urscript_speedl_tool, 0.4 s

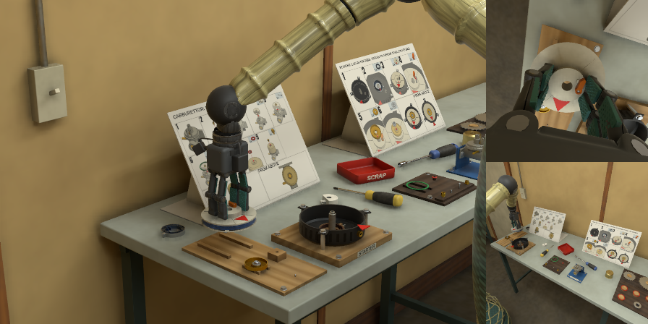R -38 699 1668, 1 100 0, 70 0 72, 54. Camera 809, 0 34 94, 100 1 0

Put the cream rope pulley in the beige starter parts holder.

speedl(in_tool([0.006, -0.008, 0.124, 0.01, 0.00, 0.00]), a=5)
rq_move(92)
